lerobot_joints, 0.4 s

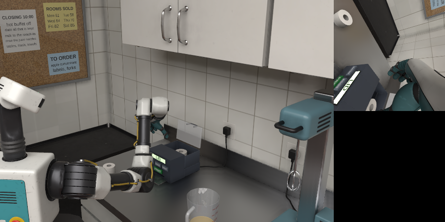R joints 59 24 93 33 -103 -49, 614 -374 233, 35 -35 -87, 71 71 0, 77, tips 15 1 125, 21 93 126, 4 93 125, -13 93 122, -27 94 108. Torso joints 326. Camera -867 -512 840, 95 7 -32, 7 -100 0
{"j1.pos": 58.6, "j2.pos": 24.4, "j3.pos": 93.2, "j4.pos": 33.0, "j5.pos": -102.7, "j6.pos": -48.6, "grip.pos": 81, "thumb_x.pos": 15.0, "thumb_y.pos": 0.5, "thumb_z.pos": 124.6, "index_x.pos": 21.3, "index_y.pos": 92.9, "index_z.pos": 125.7, "middle_x.pos": 3.9, "middle_y.pos": 92.8, "middle_z.pos": 125.4, "ring_x.pos": -12.7, "ring_y.pos": 93.5, "ring_z.pos": 122.0, "little_x.pos": -27.1, "little_y.pos": 93.7, "little_z.pos": 107.5, "t1.pos": 325.9}

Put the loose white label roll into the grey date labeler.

{"done": true}
